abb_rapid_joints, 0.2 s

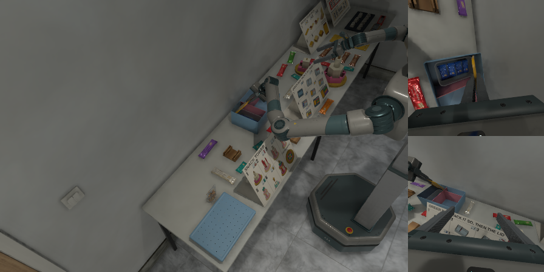R joints 68 67 -70 131 -136 54 50, 642 -263 377, 76 32 -57, 39 -92 0, 128. L joints 64 30 -65 85 -144 78 149, 819 221 219, 57 9 -82, 81 14 58, 5. Torso joints 806. Base. Camera -71 1330 1560, 51 -40 -76, -70 -71 -10
T_ROB_R: MoveAbsJ [68.2,67.5,-70.0,130.7,-136.0,54.0,50.5], vmax, fine, tool0;
T_ROB_R: g_MoveTo 128.0;
T_ROB_L: MoveAbsJ [63.5,29.9,-65.5,84.5,-143.6,78.4,148.7], vmax, fine, tool0;
T_ROB_L: g_MoveTo 5.3;
Set_torso [806.4];
Set_base [0.0,0.0,0.0];

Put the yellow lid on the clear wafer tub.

T_ROB_L: MoveAbsJ [63.1,29.8,-66.3,83.6,-144.0,76.9,149.0], vmax, fine, tool0;
T_ROB_L: g_MoveTo 0.0;
Set_base [-0.2,-0.1,0.0];
